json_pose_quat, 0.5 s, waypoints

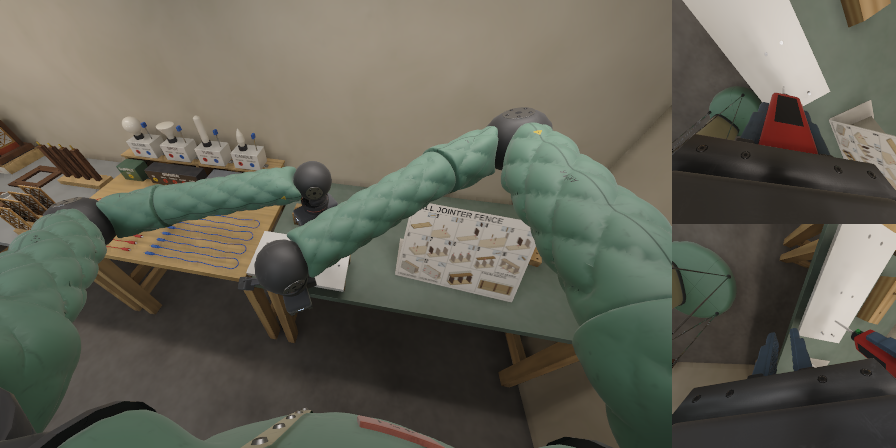R 420 113 313, 26 0 -97, 89 39 24, 18. L 622 92 300, 9 -1 -100, 61 -79 6, 42. Base. Camera 144 10 868, 67 4 -74, 7 -100 0
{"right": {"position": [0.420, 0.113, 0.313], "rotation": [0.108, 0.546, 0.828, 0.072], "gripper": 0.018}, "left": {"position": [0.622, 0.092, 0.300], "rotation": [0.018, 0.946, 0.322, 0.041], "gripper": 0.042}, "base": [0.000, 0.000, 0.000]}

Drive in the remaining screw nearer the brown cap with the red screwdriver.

{"right": {"position": [0.421, 0.114, 0.312]}, "left": {"position": [0.616, 0.033, 0.296], "rotation": [0.012, 0.975, 0.216, 0.042], "gripper": 0.032}, "base": [0.000, 0.000, 0.001]}
